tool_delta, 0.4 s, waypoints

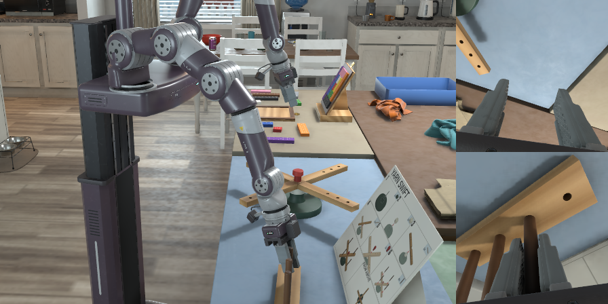R 159 735 1185, 27 94 -19, 57 1 82, 19. L 228 498 1912, 31 95 7, -19 -1 98, 54. Base. Camera 808, 0 34 94, 100 0 0

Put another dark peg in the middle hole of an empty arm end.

R494500483500499500499 L500500500 B500500500
